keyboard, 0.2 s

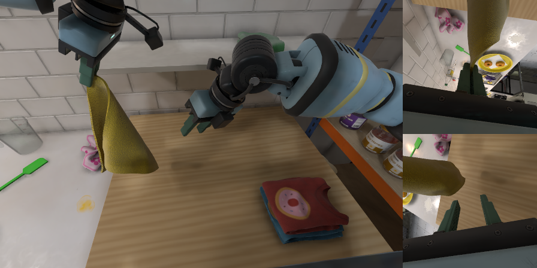R -19 299 320, -49 85 17, 76 33 55, 40. L -221 163 321, -54 84 8, -6 6 -100, 3. Base. Head -6 45. Camera 1394, 0 70 71, 100 0 0

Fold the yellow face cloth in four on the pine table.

R> a2 f2 s1 i1 q1 j1 L> a1 s4 q7 l4 x3
